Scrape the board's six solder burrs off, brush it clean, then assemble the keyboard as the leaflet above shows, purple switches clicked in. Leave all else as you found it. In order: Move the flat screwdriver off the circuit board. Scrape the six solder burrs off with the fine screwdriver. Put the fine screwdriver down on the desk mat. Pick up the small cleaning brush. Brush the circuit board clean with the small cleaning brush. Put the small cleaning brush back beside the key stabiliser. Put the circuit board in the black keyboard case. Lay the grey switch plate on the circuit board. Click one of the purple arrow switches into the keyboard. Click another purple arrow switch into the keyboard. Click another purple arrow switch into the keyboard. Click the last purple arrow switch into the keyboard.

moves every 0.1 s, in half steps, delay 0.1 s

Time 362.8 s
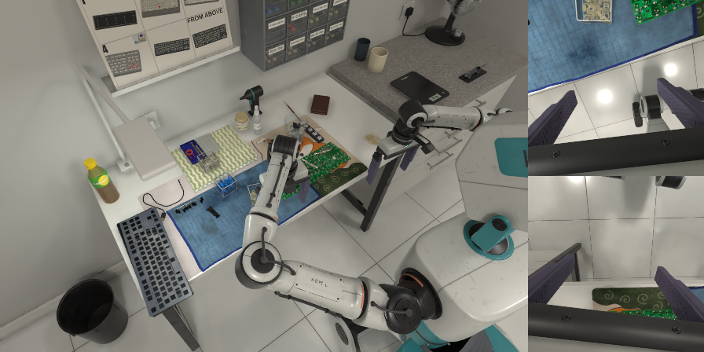C551 R601723432500600500409500459128e674674437 L512721399500600500591500541128e494664326

hold
R502500504 L515500507
R509498511500498500500e512492499 L539500515500498500500
R515498519500496500500e518482497 L566500528
R518496525500496500500e522484497 L585500536500496500500
R522494531500496500500 L595500540500494500500
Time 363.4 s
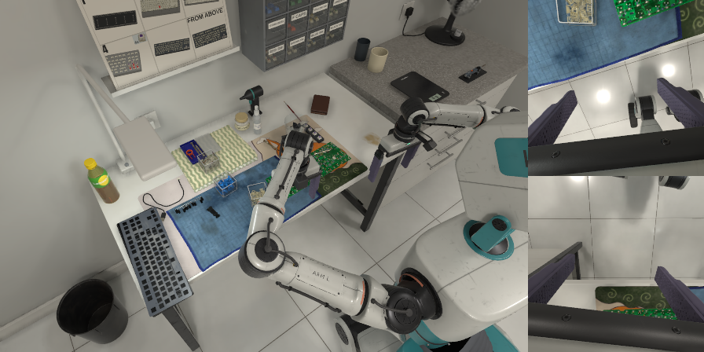C551 R603723435500600500410500457128e676672437 L522721403500600500591500542128e496663331

R524494534500496500500 L599500541
R524496534500496500500 L599498541500496500500e543478567
R522496533500496500500 L599500541e549476567
R520496527500496500500 L595500540502496498500e548484563
R515496521500496500500 L587500536502496498500e548490557
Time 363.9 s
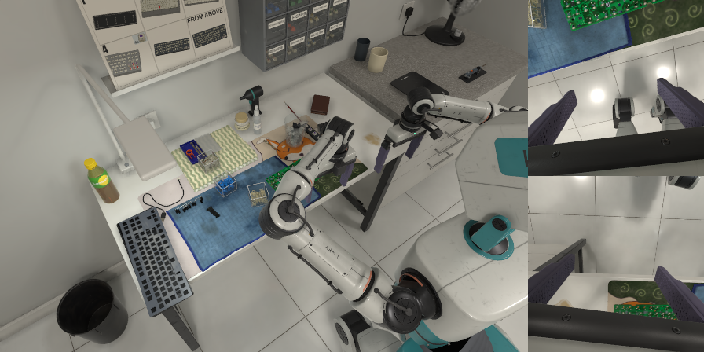C551 R610722444500600500411500454128e682672436 L550721415499600500589501546128e507657350

R511496517 L568500530e543492545
R509498513502498500500 L549500521500498498500
R505498508 L529500512
hold
L500498500502500500500
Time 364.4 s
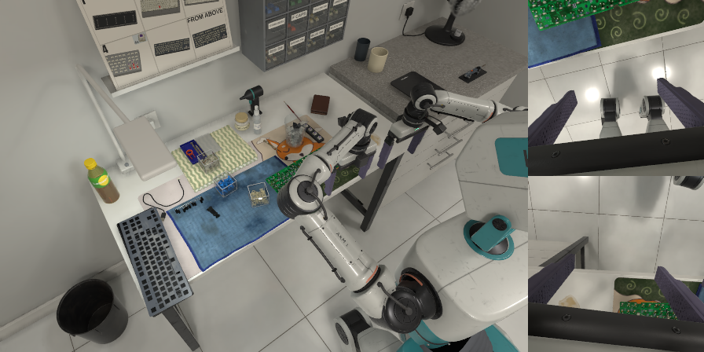C551 R612721447500600500412500452128e684672436 L564721421500600499588500548128e518655362

hold
L500500500
hold
B501500500
B509500501
B522500503
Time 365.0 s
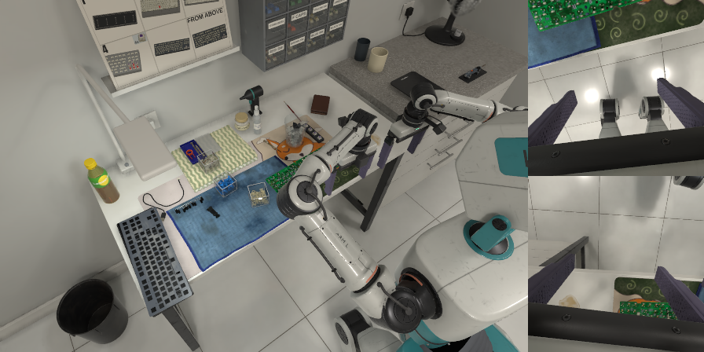C551 R612721447500600500412500452128e684672436 L564721421500600500587500548128e518655362

B536500504
B547500505
R500502502 B555500507
B558501507
B556501507
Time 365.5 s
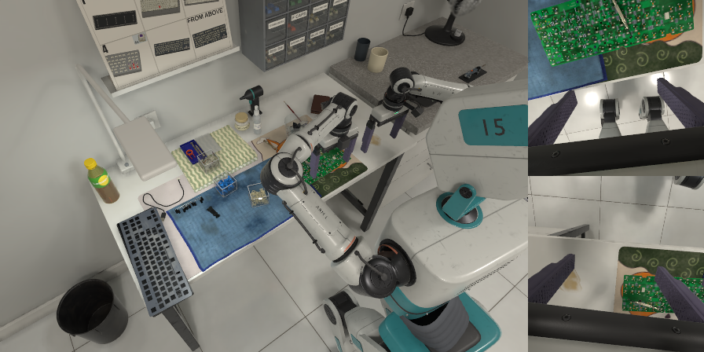C551 R601721466500600500413500450128e674672456 L554721438500600500587500550128e508655379

B551500506
B542500505
B531500504
B517500502
hold
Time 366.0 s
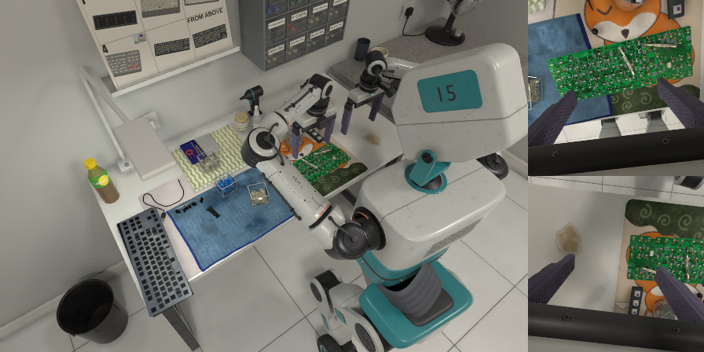C551 R586721490500600500414500448128e660672481 L539721462500600500585500552128e496655400

hold
hold
hold
hold
hold
L502518506500492500460
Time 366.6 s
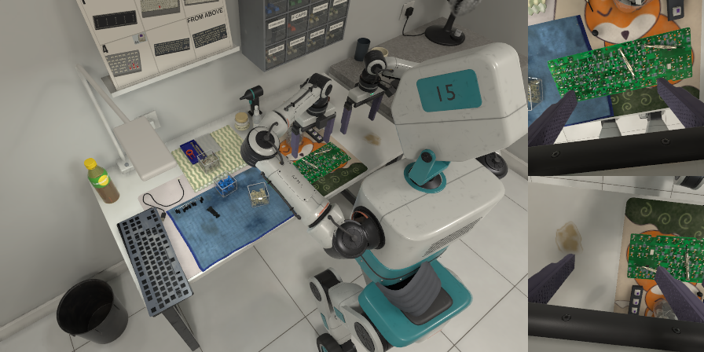C551 R587721490500600500414500448128e659672482 L540721461500600500586500552128e496655401

L505540514500482500460
L509560521500474500460
L512570525500468500500
L510568527500468500460
L508560524502472500460e513520521
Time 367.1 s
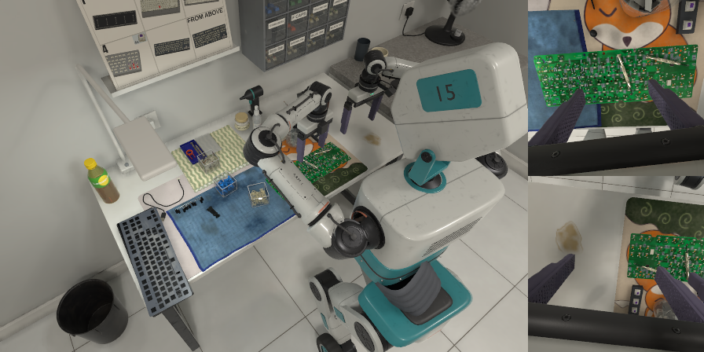C551 R587721490500600500414500448128e659672482 L541733466500600500574501567090e497660406

L507544518502480500460
L505528510502486500471
L502516504
hold
L500500500500500500500
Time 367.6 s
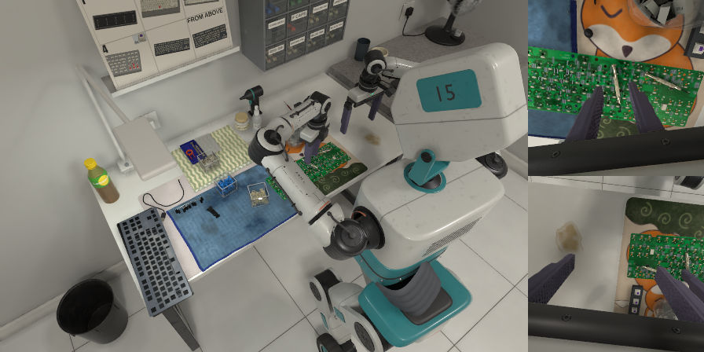C551 R587721490500600500414500448128e659672482 L543744470500600500561500579040e500664410

hold
L500502500500500500477
L500514500
L498528500
L498532500500502500500
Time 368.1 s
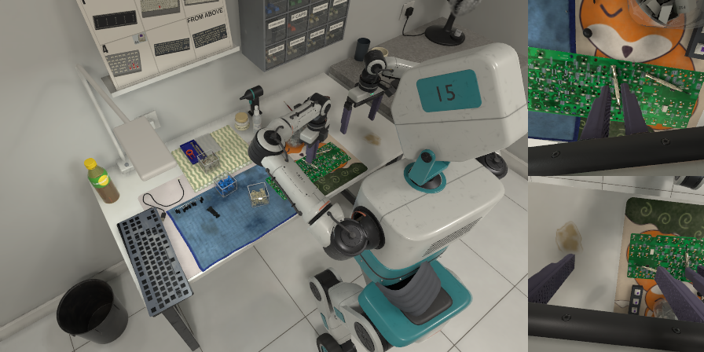C551 R587721490500600500414500448128e659672482 L543746470500600500561500579017e500665410

L500526500
L502518502
L500514500
L500510500
L500508500
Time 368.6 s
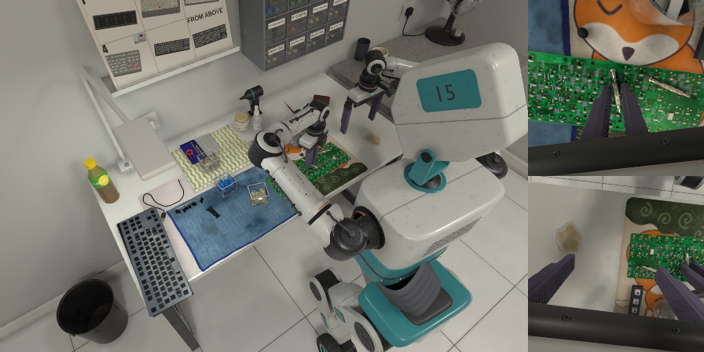C551 R587721490500600500414500448128e659672482 L543752470500600500562500579017e500668411

L500506500
hold
hold
L500502500
L500500500
L500500500
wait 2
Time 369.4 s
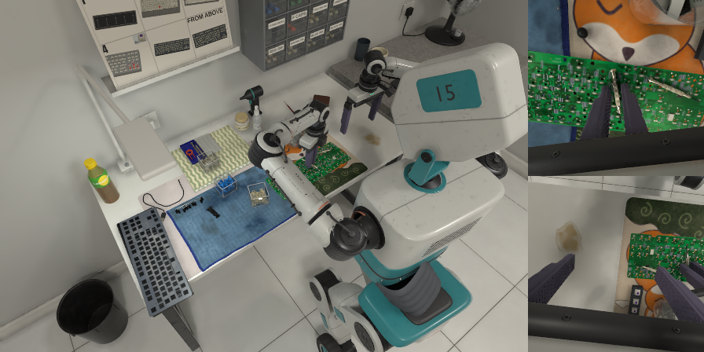C551 R587721490500600500414500448128e659672482 L543753470500600500562500579017e500669411

L500500500500500498483
hold
hold
hold
hold
hold
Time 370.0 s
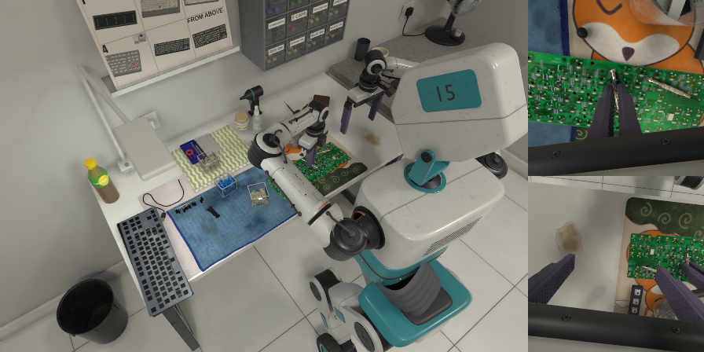C551 R587721490500600500414500448128e659672482 L543753470501600500562499579007e499669411

hold
hold
R506502504496512500500 L500482500
R513504507490526503500 L496462500e504476496
R517504509484536503500 L482452499500494502500
R519504511482544503500 L464452496498488500500
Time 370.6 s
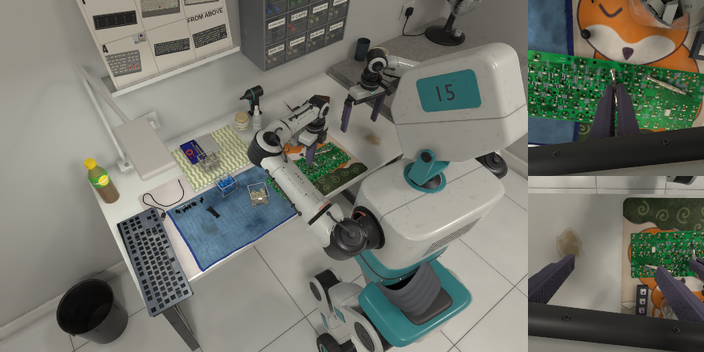C551 R588721491498600495408496460128e661673482 L542747470500600500561500579005e499666410

R519504513482546503500 L440462496498484500500
R519504513480548503500 L422474495500478500500
R521506513480548503500 L415484494500476500500
R521506513482548503500 L413492494500476500500e472496468
R519504515482548503500 L413500492498476502500
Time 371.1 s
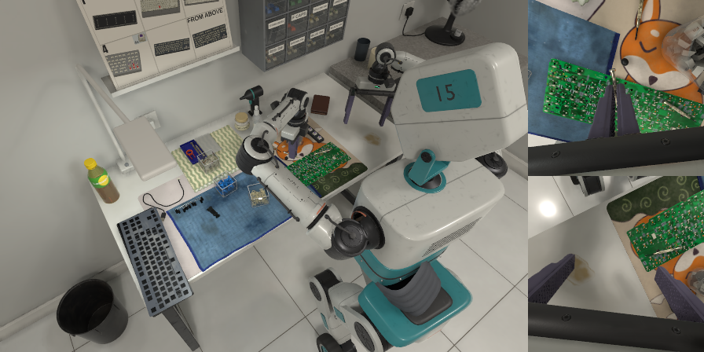C551 R594723495489597480401490506128e668677482 L523739469501600500545500589005e492664402

R519504515480546505500 L413504494500476502500
R519504517480546505500 L413514494500476500500
R519504515482548503500 L419524493500476500500
R517504515482548503500 L431534495500480502500
R517504517480546503500e537506487 L448540495500486502500e489516493
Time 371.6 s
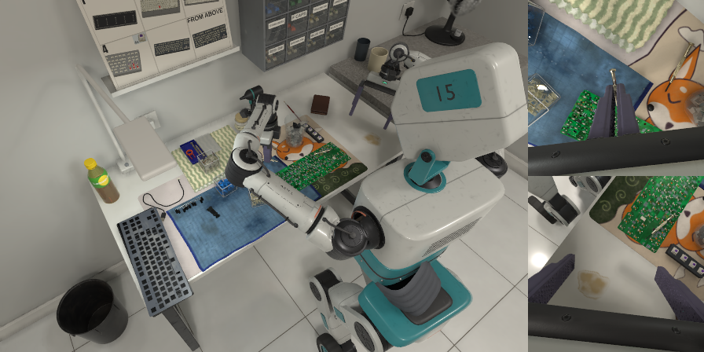C551 R599724499473592471415492552128e678680480 L500743467501600500524500597005e485666394

R517504517482544503500 L472542498500492502500e494516498
R515502515484540503500 L490538501e498514502
R513502511488530503500 L498528500
R509502507492520503500 L502518500500500500500
hold
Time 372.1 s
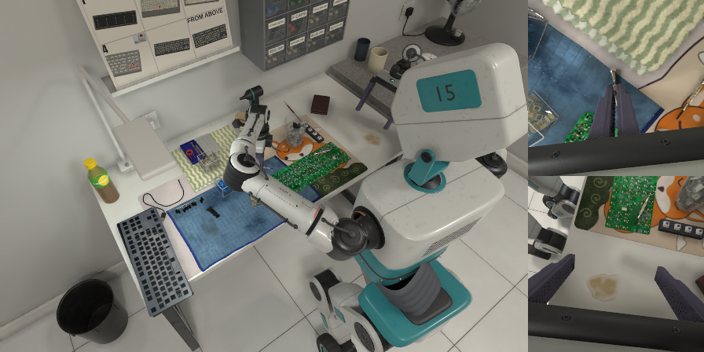C551 R603725503460587470438499579128e687683477 L494752467500600500519500598005e483671394

L500502500
R500500500500500500500
hold
hold
L500502500500500500512
hold
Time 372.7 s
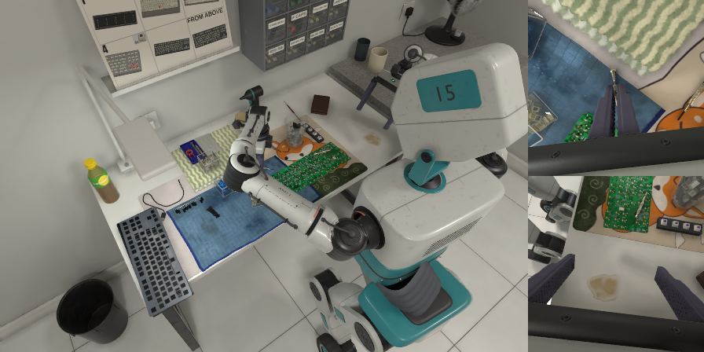C551 R604725503459586470442500581128e688683476 L494753466500600500518500598005e483671394

hold
hold
hold
hold
hold
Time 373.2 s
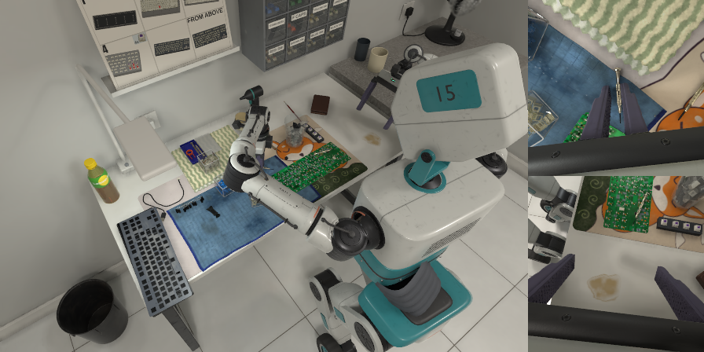C551 R604725503459586470442500581128e688683476 L494753466500600500518500598017e483671394

hold
hold
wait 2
L500478502500500500523
L502450502
L508424503500498500500
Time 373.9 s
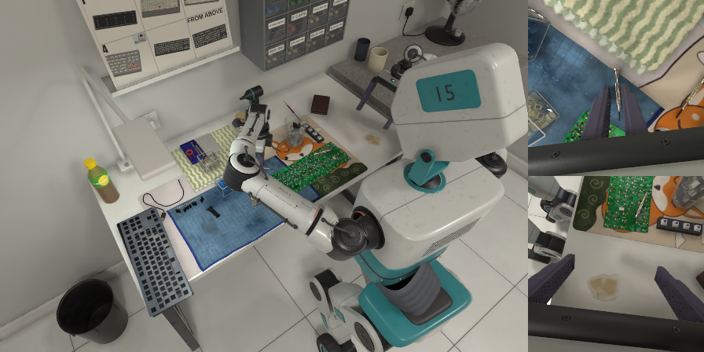C551 R603725503459586470442500581128e688683476 L494750467500600500518500598017e483670394

L514408505500496500500e514456499
L522400507500494500500e520450503
L531402508500494500500
L551418515498488500500
L574438523498482500500
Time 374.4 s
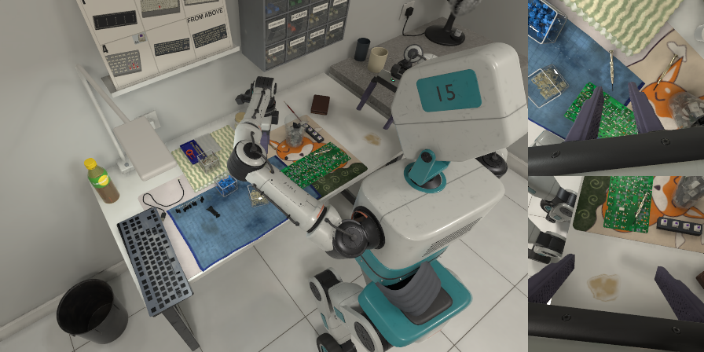C551 R603725503459586470442500581128e688683476 L500724469500600500513500599040e487659394

L590460528500480500500
L596474530500478500500e551476539
L600486529500478498500e557478542
L602492531500476500500
L600500531500476500500
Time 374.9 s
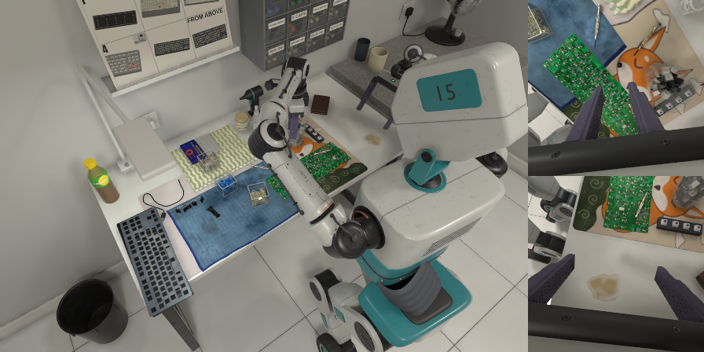C551 R604725503459586470442500581128e688683476 L527716476500600499492501600040e501652404

L600506531502478500500
L600518531502478498500
L594532528502478498500e565508540
L570560521500484500500
L545582513502490500500
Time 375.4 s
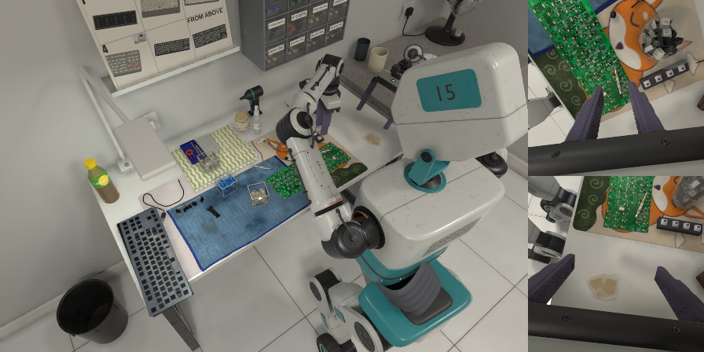C551 R604725503459586470442500581128e688683476 L553721484500600499471501596040e519653416

L525592508502494498500
L514586505
L510566501500498500500
L506544502e504514506
L502522502
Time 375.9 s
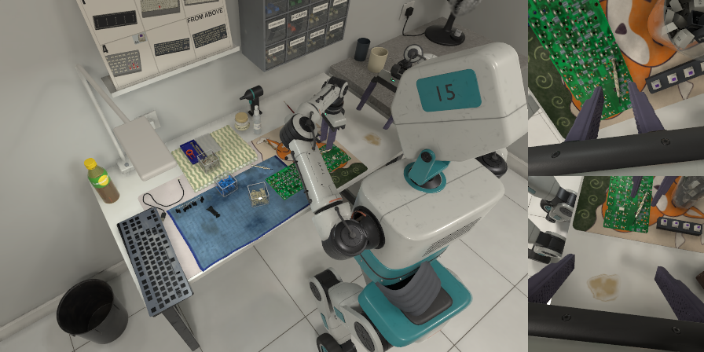C551 R604725503459586470442500581128e688683476 L559743486500600499466501594040e522664422

hold
hold
hold
hold
L498514500500500500477
L498530500
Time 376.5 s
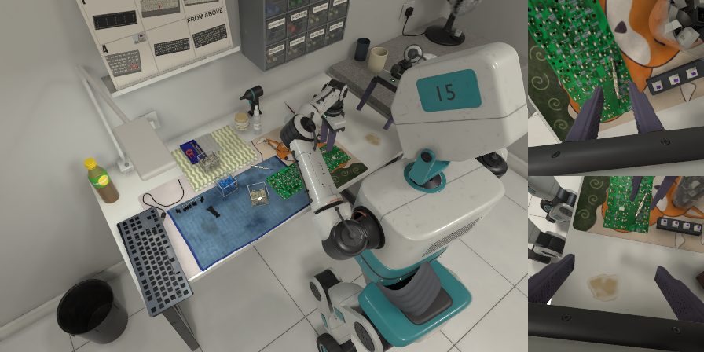C551 R604725503459586470442500581128e688683476 L559745486500600500467500594040e523664422

L498534500502498500500
L500526500
L500518498
L500512500
L500510500
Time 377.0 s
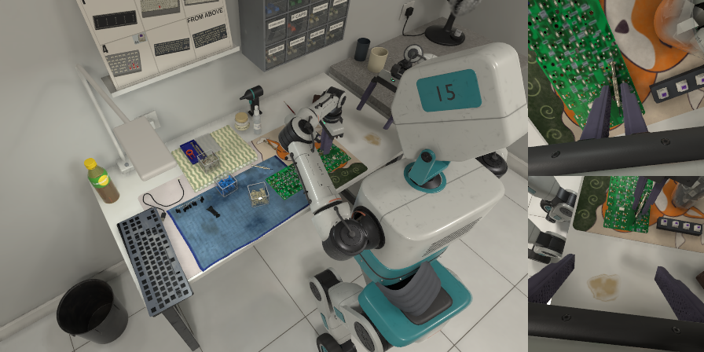C551 R604725503459586470442500581128e688683476 L559752486500600500466500594017e522667423

L500510500
hold
hold
hold
L500500500
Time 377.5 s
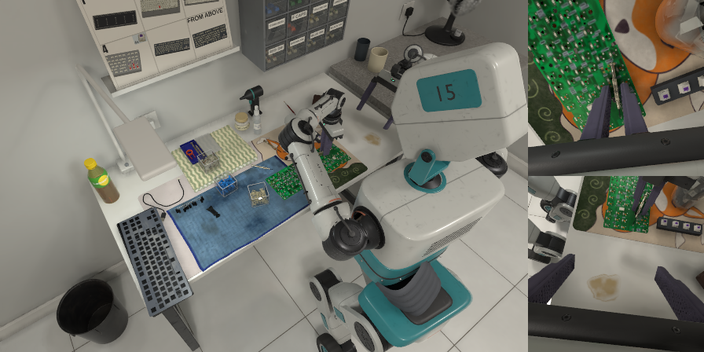C551 R604725503459586470442500581128e688683476 L559753486500600500466500594017e521668423

hold
hold
L500500500500500500483
hold
hold
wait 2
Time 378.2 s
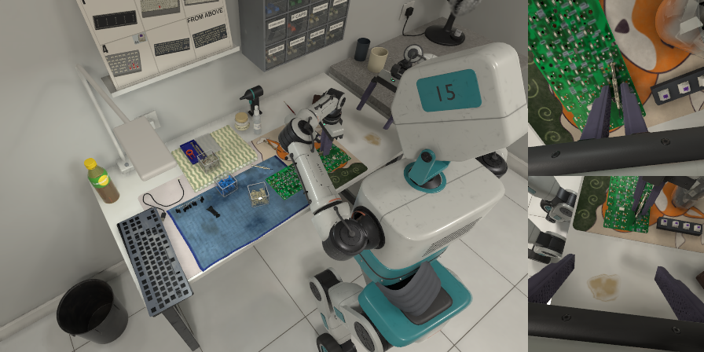C551 R604725503459586470442500581128e688683476 L559753486500600500466500594008e521668423

hold
hold
hold
R496502498 L498476500500504502500
R490506495 L494456498500512504500
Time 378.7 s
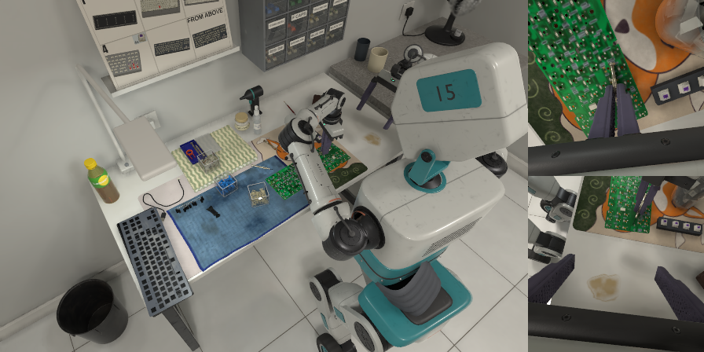C551 R604725503459586470442500581128e688683476 L559753486500600500466500594005e521668423

R485510491 L485464493503528510500
R483512491 L479484489503542516500e497474490
R481514491 L477494489503546518500e499474490
R479516489 L475494492505548518500
R475518486 L475494490505548518500
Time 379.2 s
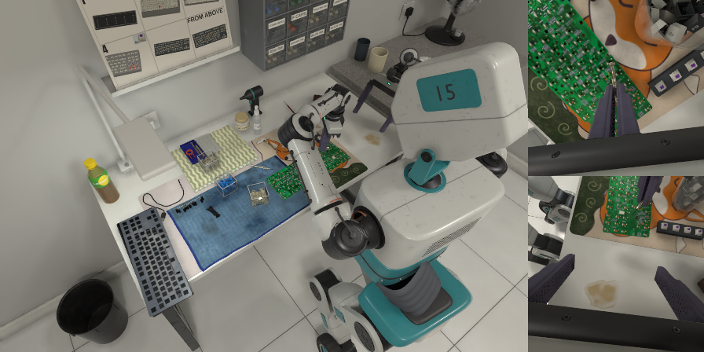C551 R600727501459586470442500581128e686684477 L555746484490599505495495600005e521661421

R471518484 L477496489503548518500
R471518484 L477496491503550518500
R471520484 L478494493505550518500
R471520484 L477494491507548518500e478474477
R471518486 L479494491509548515500e476472474
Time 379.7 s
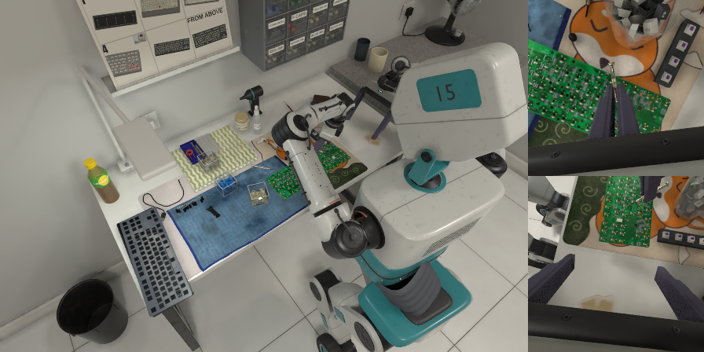C551 R592733497459586470442500581128e683686478 L548744482478596518543493590005e516657417

R471518486 L482494493511548513500e468478470
R473520484 L482494493511548511500e462484466
R471520484 L482492495513548511500e459486463
R471520484 L484494495515548511500e457488461
R471518484 L484494493515550509500e451494455
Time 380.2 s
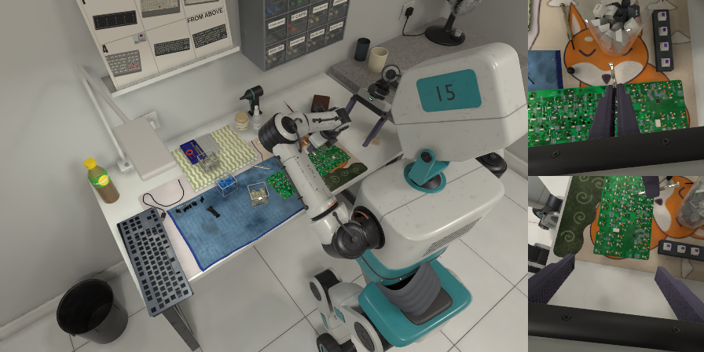C551 R584738492459586470442500581128e679688480 L543743480479590539580493559005e507651408

R473518484 L485492493515550507500e445500450
R473518486 L487492493516548505500e442506446
R475518486 L487492493518548503500e442512442
R477516488 L489494491518548503500
R479514487 L491494489518548503500e437536434
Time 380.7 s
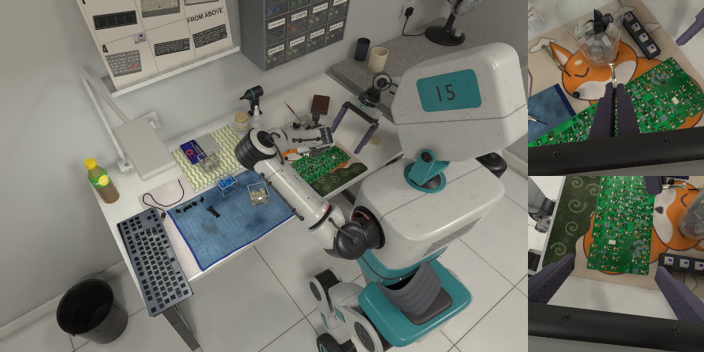C551 R576743488459586470442500581128e674689481 L539740478497581559599493514005e492651393

R481512491 L491494489518548501500e435554428
R484512493 L489492491518548501500e445554430
R485510493 L489494489518546501500e460544435
R490508495 L491494489516542501500e470534444
R492506495 L493494492512532503500e481526463
